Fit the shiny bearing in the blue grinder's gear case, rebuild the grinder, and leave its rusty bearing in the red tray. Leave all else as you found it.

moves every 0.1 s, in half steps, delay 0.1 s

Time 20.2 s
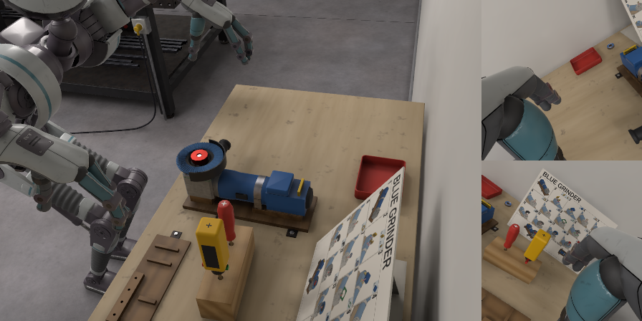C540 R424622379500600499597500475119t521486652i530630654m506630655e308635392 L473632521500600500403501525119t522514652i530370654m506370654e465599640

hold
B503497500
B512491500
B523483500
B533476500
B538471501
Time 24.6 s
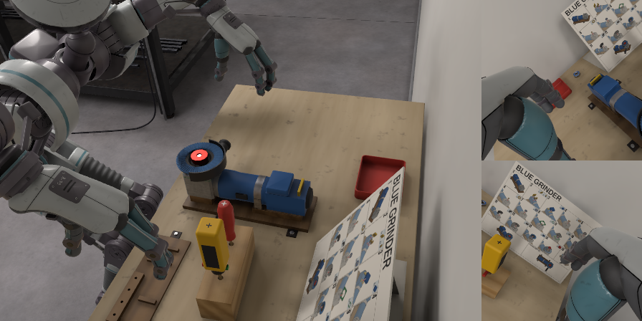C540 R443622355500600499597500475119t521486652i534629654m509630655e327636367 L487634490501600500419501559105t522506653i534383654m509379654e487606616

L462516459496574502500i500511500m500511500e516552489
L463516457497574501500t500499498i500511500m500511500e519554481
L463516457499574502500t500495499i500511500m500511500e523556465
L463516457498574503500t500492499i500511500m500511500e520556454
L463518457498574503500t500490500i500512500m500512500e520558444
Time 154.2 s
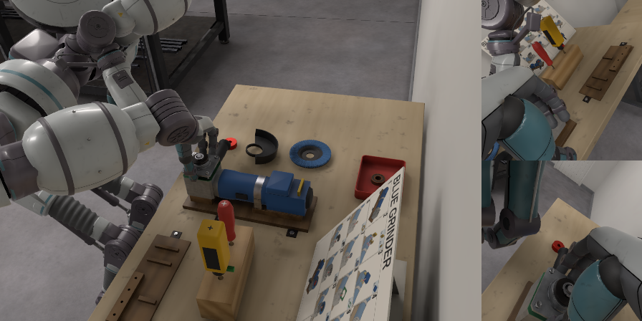C540 R459671460501600502533498594067t521515653i534603654m509603654e361606371 L423654470502600498435503576040t522472653i534412655m509411654e483588577

R500518500500498500500
R500520500500496500500
R500520500500500500500
R500520500500504500500
R500518500
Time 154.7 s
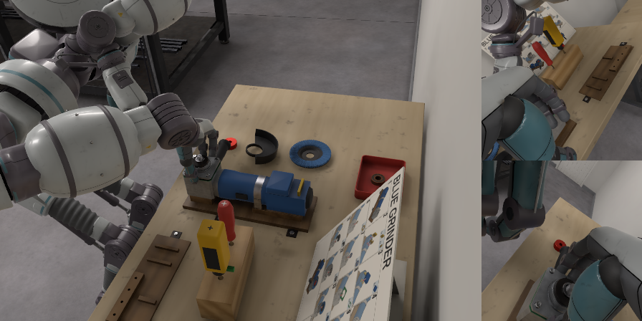C540 R460673460501600502532498595067t521515653i534602654m510603654e361607371 L423654470502600498435503576040t522472653i534412655m509411654e483588577

R500518500499498502500
R500522500
R500524500
R501522498502500501500t504548487m499477494
R501520498
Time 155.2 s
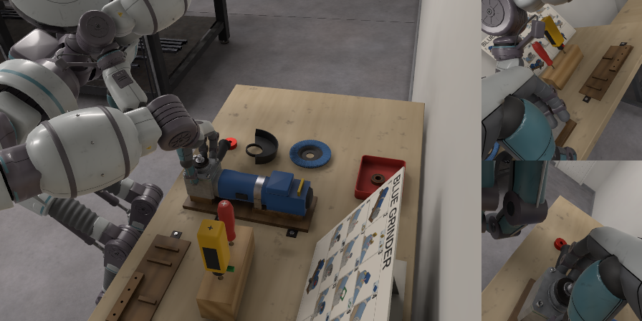C540 R459674460501600501532498595067t521515653i533602654m510602654e362606371 L423654470502600498435503576040t522472653i534412655m509411654e483588577

R501510498
R500500500t503537493i499482498m499482497
R500498500t501513499i500494500m500494499
Rt500499500i500501500m501500500
Rm500501500
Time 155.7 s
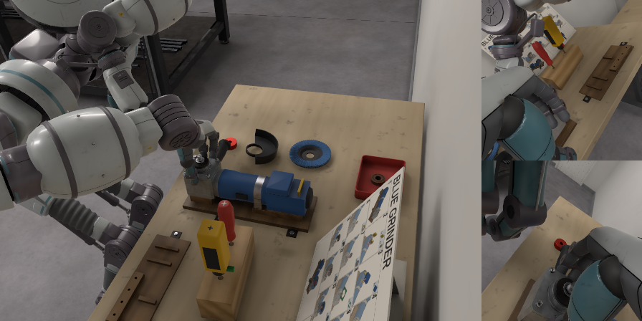C540 R460674460500600502532498595068t521514653i534602654m509602654e361607371 L424654470502600498435503576040t522472653i534412655m509411654e483589577

hold
Rt500500499i500501500m499500500
Rt500498500i500503500m500502500
Rt500494500i500506500m500506500
Rm500507500
Rt500498500i500502500m500504500
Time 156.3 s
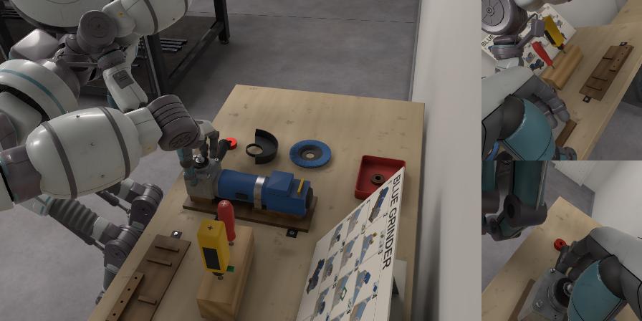C540 R459674460501600502532498595079t521509653i534608654m509608654e361607371 L423654470502600498435503576040t522472653i534412655m509411654e483588577

R500496500t500501500i500499500m500499500
R500478500t500502500i500497500m500497500
R500456500t500502500i500497500m500497500
R500440500m500497500
R500436500m500498500
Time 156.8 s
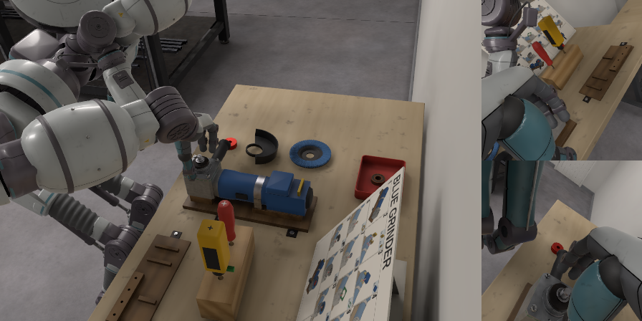C540 R459667460501600502532498595078t521509653i534607654m509608654e361605371 L423654469502600498435503576040t522472653i534412655m509411654e483588577

R500440500
R500448500
R500468500
hold
hold
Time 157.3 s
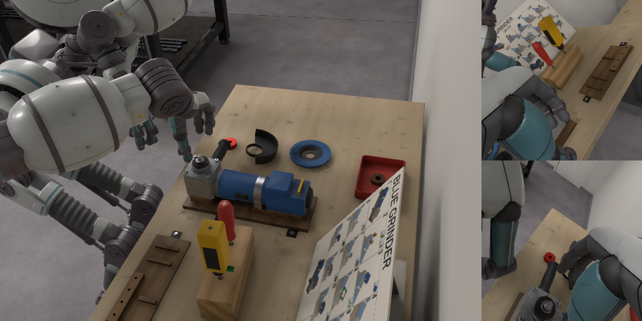C540 R459654460501600502533498595077t521509653i534606654m509606654e359601373 L423654470502600498435503576040t522472653i534412655m509411654e483588577

hold
hold
R511494479500512500500t500502500i500498500m500498500
R524486456500526500500t500506500i500495500m500495500
R534480432500540500500i500494500
R541476417500550500500t500505500i500495500m500495500
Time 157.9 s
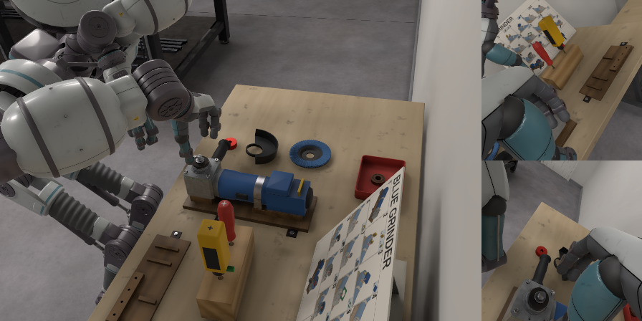C540 R463652454501600502544498590071t521512653i534603654m509603654e357602372 L423654470502600498435503576040t522472653i534412655m509411654e483588577

R541472410497554501500t500504500i500495500m500495500e466512494
R536470407497556501500t500504500i500495500m500495500e467512496
R530470405498556499500t500504500e468508498
R525472402497556501500t500505500m500498500
R519472400497556501500t501517498i499492499m500492498
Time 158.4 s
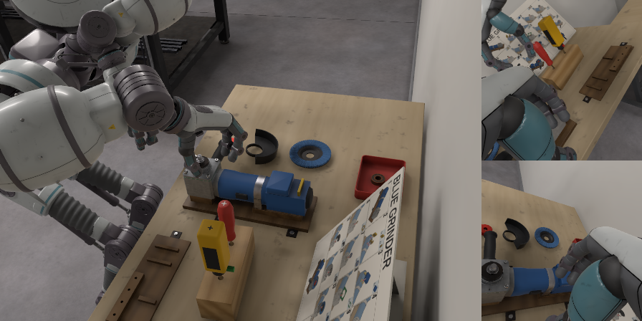C540 R473645429501600502583498556058t521518653i534596654m509597654e348604371 L423654470502600498435503576040t522472653i534412655m509411654e483588577

R513472402497558501500t500501500i500500501m500499500
R507470400497558501500i500501500m500501500
R498470399497556501500m500504501
R493472400497554501500i500502500
R491474404497552501500i500501500
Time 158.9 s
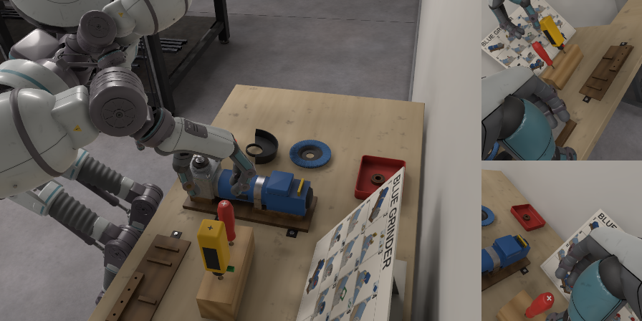C540 R475637401500600502600500507054t521521653i534595654m509596654e341605371 L423654470502600498435503576040t522472653i534412655m509411654e483588577

R491478418497544501500
R491484440497534501500
R494490468497518501500
R498496489
hold
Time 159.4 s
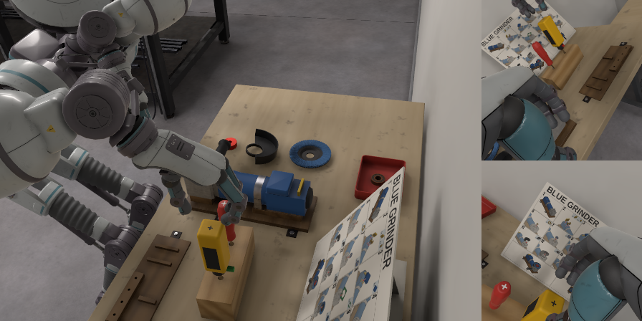C540 R473632385501600501597500476056t521520653i533596655m509596654e337606371 L423654470502600498435503576040t522472653i534412655m509411654e483588577

R502500501497500501500
hold
R500504500
R500522496502500501500
R501542491504502500500
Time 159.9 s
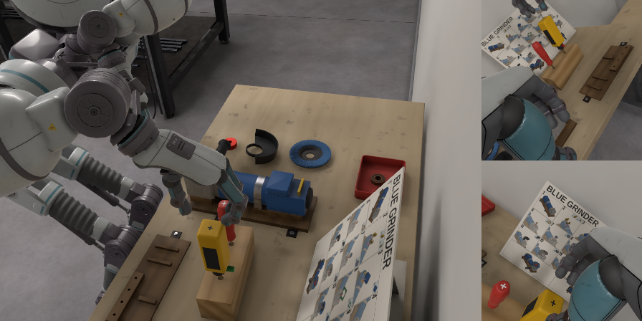C540 R473633385500600500597500476056t521520653i534596655m509596654e337605371 L423654470502600498435503576040t522472653i534412655m509411654e483588577

R503558492
R502566497
R499570502
R499568502
R499564502
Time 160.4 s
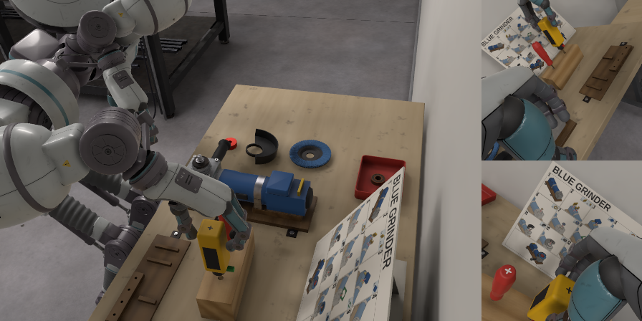C540 R473650384500600502597500476056t521520653i534596655m509596654e336613369 L423654470502600498435503576040t522472653i534412655m509411654e483588577

R500554500
R502530501
hold
R499500502
Rt500502500i500498500m500499500
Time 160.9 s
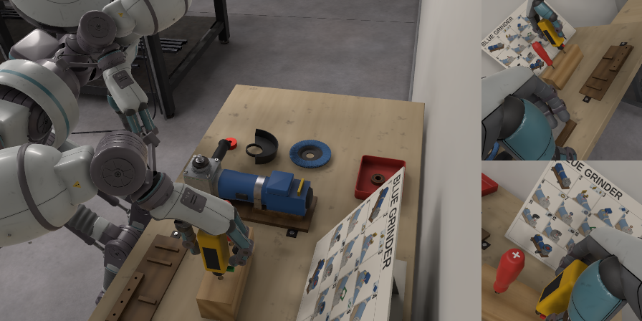C540 R473659384500600502597500476056t521520653i534596655m509596654e335619368 L423654470502600498435503576040t522472653i534412655m509411654e483588577

Rt500505500i500495500m500495500
hold
Rt500504500i500495500m500495500
Rt500504500i500495500m500495500
Ri500495500m500495500
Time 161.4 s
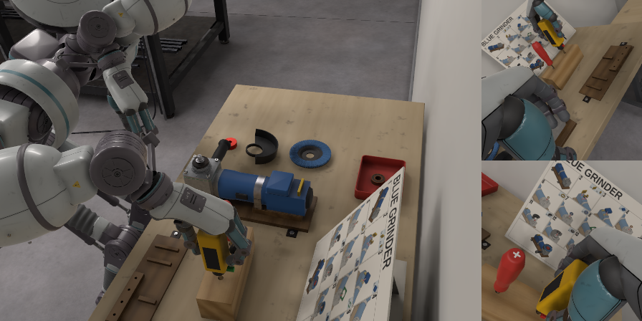C540 R473659384500600502597500476045t522525653i533591655m509591654e335619368 L423654470502600498435503576040t522472653i534412655m509411654e483588577

Rt500503500i500495500m500495500
Rt500499500i500495500m500495500
Rt500501500i500499500m499500500
Rt501518496i499493498m500494497
Rt503536490i498486496m499487495
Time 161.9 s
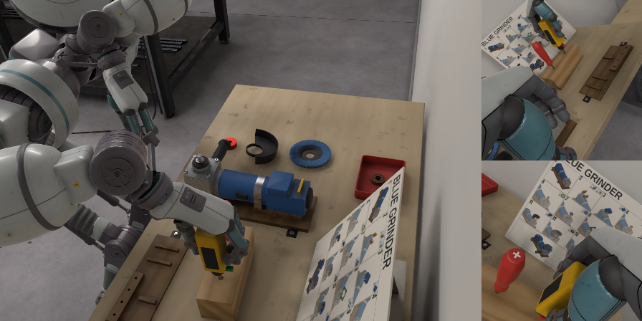C540 R473659384500600502597500476040t521525653i534585655m509586654e335619368 L423654470502600498435503576040t522472653i534412655m509411654e483588577

Rt505546483i498479493m499480492
Rt505543484
Rt505544484i498477493m499478492
hold
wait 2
R500474500 L522498502492516495500t500502500i500499500m500499500
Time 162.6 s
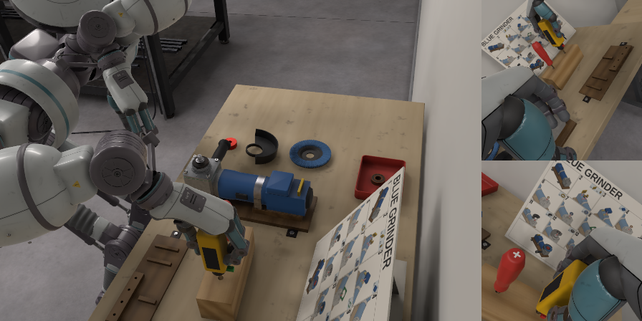C540 R473659384500600502597501476035t522530653i534585654m509585654e335619368 L423654470502600498435503576040t522472653i534412655m509411654e483588577

R500448500e505482503 L546498506481532488500t500505500i500495500m500496500
R503424502 L565498513472542484500t500509500i500492500m500492500
R502412504 L575496517466550486500t500511500i500490500m500490500e531608648
R501412503 L580496516463554488500t500512500i500489500m500489500e519626667
R498418503500498500500 L581498514460552491500t500511500i500489500m500489500e503632661
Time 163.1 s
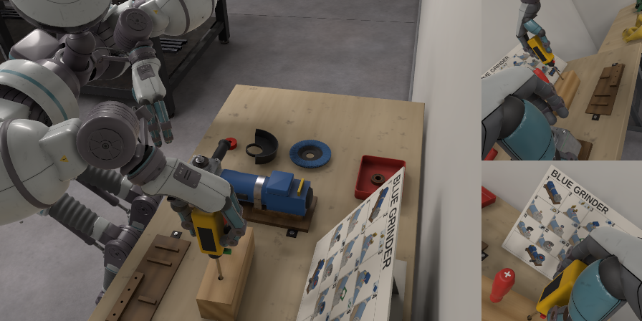C540 R473643384500600502597500476035t522530653i534585654m509585654e336613369 L439653471509596475466527590058t521481653i534403655m509402654e489604600

R491432511500490500500 L578500512463548495500t500511500i500488500m500489500e489616640
R483444520499480502500 L573500509464546496500t500511500i500489500m500489500e478582616
R474464526499472502500 L561500506469538499500t500512500i500489500m500488500e475536586
R471480531500468500500 L544496505477526502500t500512500i500489500m500488500e478496553
R467498533500466500500 L536498504483520504500t500512500i500489500m500488500e485492531
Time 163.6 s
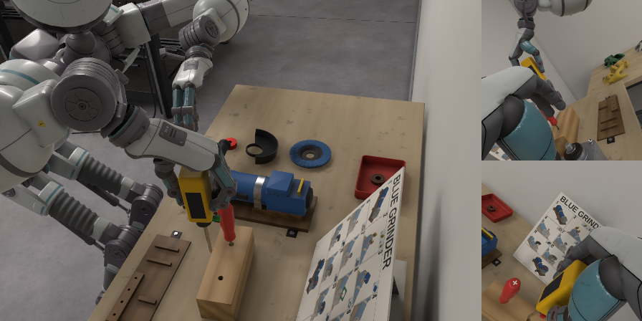C540 R469628389500600501600500492035t522530653i534585654m509585654e336608371 L457652472498584446504554584093t521499653i534385655m509385654e486627633

R468498534500464500500 L532496502486518503500t500511499i499491500m500489500e494520520
R464500546500456500500 L527498503489512502500t500509499i499494500m500490500e501544510
R456500565500442500500 L513502501494506501500i500495499m500494500e502528504
R453496577500432500500
R456496583502428501500
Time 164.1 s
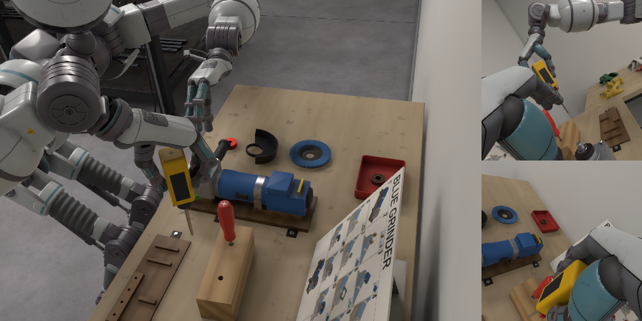C540 R459629402500600500594500535035t522530653i534585654m509585654e333616369 L463652473490579439513562578119t521513652i533373655m509370655e484632638

R470498588502428501500
R484498592502428501500 Li500499500
R496498595502428501500
R504498598502428501500
R507498593502432501500
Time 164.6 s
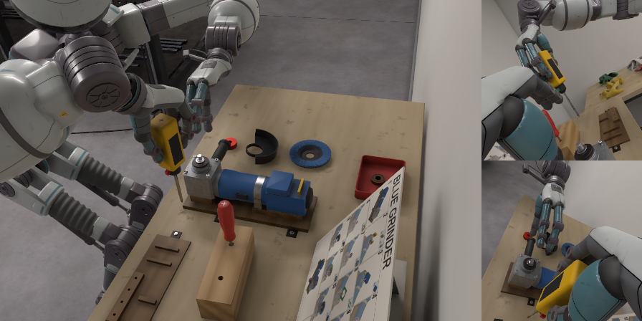C540 R453628426500600499551501586035t522530653i534585654m509585654e339608371 L462652473490579440513561578119t521513652i534372654m509370655e484631638

R506498580502442501500
R503498554502460501500
R503500525502482501500
R500500504
hold
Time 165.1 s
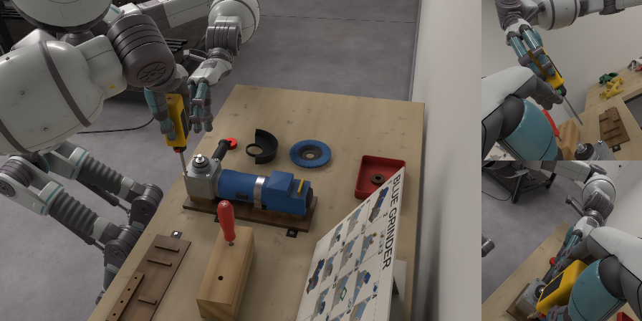C540 R454628441500600499516501599035t522530653i534585654m509585654e352595375 L462652473490579439513561578119t521514652i534372654m509370655e484631638

hold
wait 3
R500498500
hold
hold
L499496487
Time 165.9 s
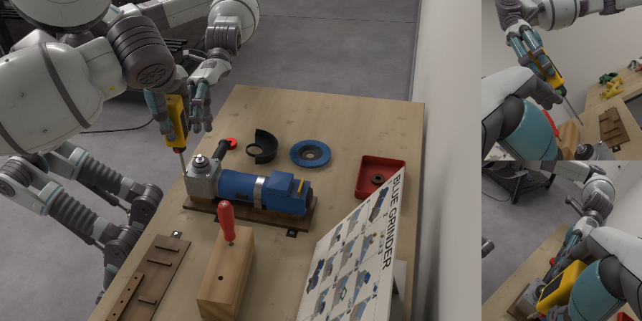C540 R454628441500600500517500599035t522530653i534585654m509585654e352595375 L462652473490579439513561578119t521513652i534372654m509370655e484631638

L498494473
L497496467
L497496475
L496496481
L496498483
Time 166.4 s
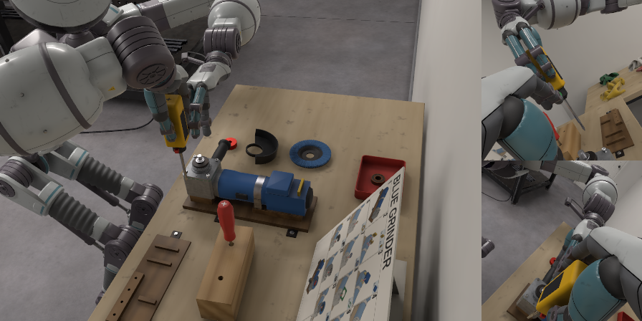C540 R454628441500600500517500599035t522530653i534585654m509585654e352595375 L462651467490579440513561578119t521513652i534372654m509370655e487629632

L496500483e505486482
L497500482e505484482
hold
Li500497499
Li500496499
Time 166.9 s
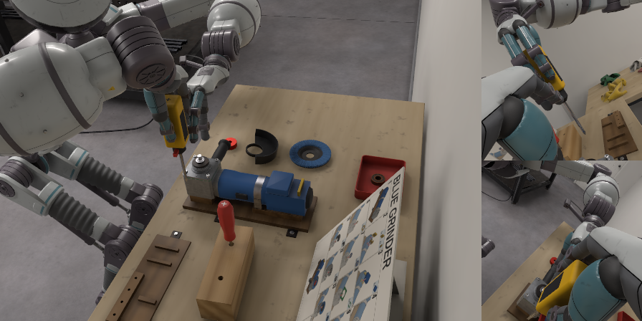C540 R454628441500600500517500599035t522529653i534585654m509585654e352595375 L461651463490579439512562578119t521514652i534373655m509371655e488626628

L501500503
L503500518i500495499
L505500537m501499500
L507498548i500499500
L506500547i500501500e484524544
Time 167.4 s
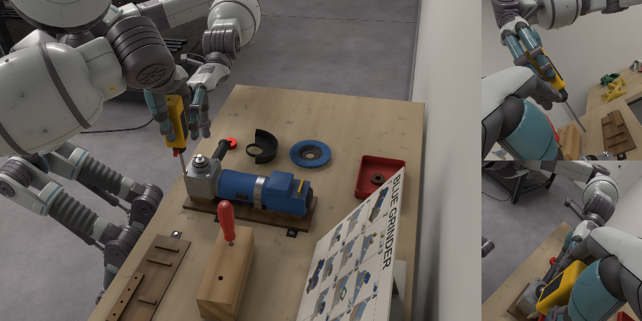C540 R454628441500600500517500599035t522529653i534585654m509585654e352595375 L462650467490579439513562578119t521514652i534369653m509370655e487628632

L503500528e489512528
L502500508m499500500e496504509
hold
hold
R513490520 L524494511508502498500t500499500i500505501m500502500
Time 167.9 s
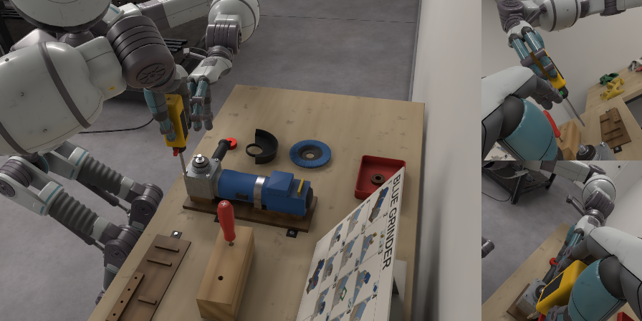C540 R454628441500600500517500599035t522529653i534585654m509585654e352595375 L463650473490579439513561578119t521514652i534370653m509369655e484631638

R527482543 L550488522519504496500t500495501i500509501m500506500
R542476568498500499500 L573484535528506494500t500492501i500512501m500509500e502494494
R552472581 L586482541533508493500t500490501i500511500m500510500e503478488
R552474581498500499500t504544483i497477493 L592478542536510492500t500490500i500505500m500511500e506470480
R545484571 L590478541537510490500t500490500i500505500m500511500e508460469
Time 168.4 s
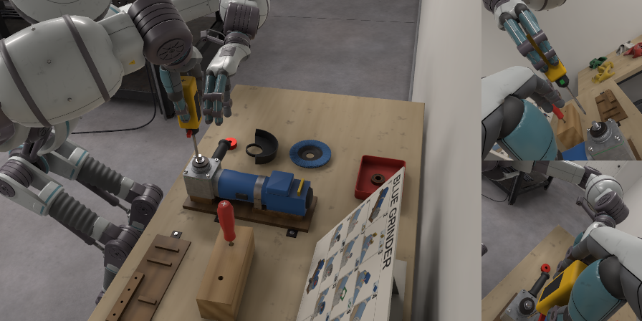C540 R462624454500600499517501599035t522529653i534585654m509585654e362584381 L477648480491589456518545587105t521506653i534383655m509378655e485631637

R527508546 L575482534531508492500t500495500i500504500m500505500e506458473
R511534519 L555488526526504493500i500501500m501500500e504466479
R502544504 L530494512t500491501i500504501m500503500
R501540498 L511498502507500497500t500498500i500501500m500502500
R500522500 Lt500494500i500504500m500503500
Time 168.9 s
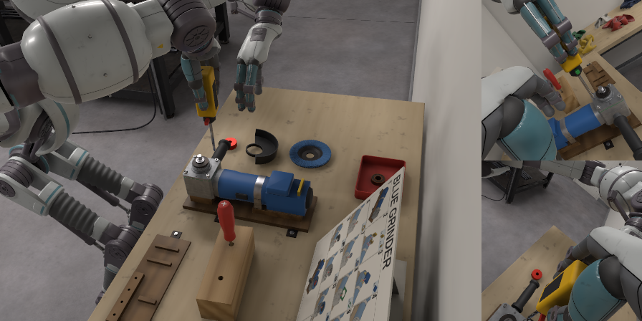C540 R469628465500600498517502599035t522529653i534585654m509585654e371579385 L494644490494598479526522594089t521496653i534388655m509386655e486624632

Lt500503500i500499500
R499496502 Lt500502500
Li500498500
R500500500 L498500499
R500508500
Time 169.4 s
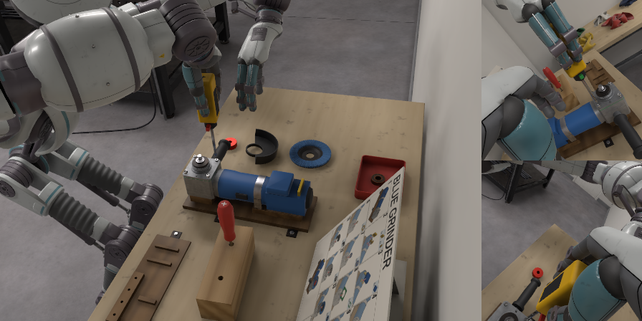C540 R469631465500600499517501599035t522529653i534585654m509585654e371580385 L495644490495598480526521594085t521495654i534389655m509389655e486623631

R500516500497500501500
R500518500
R500516500
R500514500
R498520499
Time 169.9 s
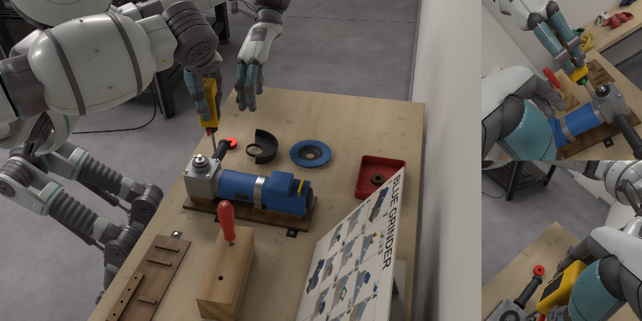C540 R469634465500600498517502599035t522529653i534585654m509585654e372581384 L494644490495598480526521594086t521495654i534389655m509389655e486623631

hold
R501520498
R502520497
hold
hold
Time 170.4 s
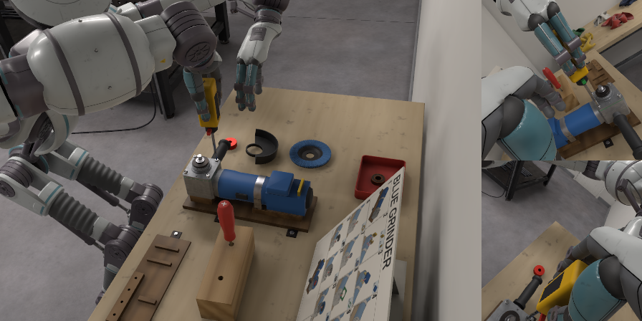C540 R469635465501600498517502599035t521530653i534585654m509585654e372581384 L494644490495598480526521594086t521495654i534389655m509389655e486623631

hold
R501520498
R501520498
hold
hold
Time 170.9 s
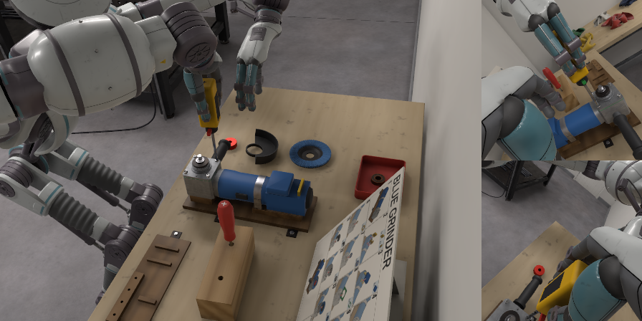C540 R469635465501600498517502599035t521530653i534585654m509585654e372581384 L494644490495598480526521594086t521495654i534389655m509389655e486623631

hold
R499520497
hold
hold
R502520497
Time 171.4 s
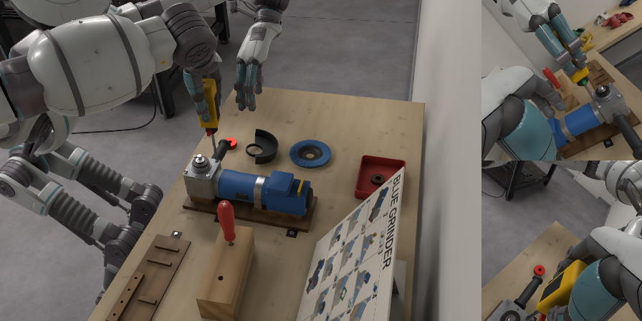C540 R469635465501600498517502599035t521530653i534585654m509585654e372581384 L494644490495598480526521594086t521495654i534389655m509389655e486623631

hold
hold
hold
hold
hold
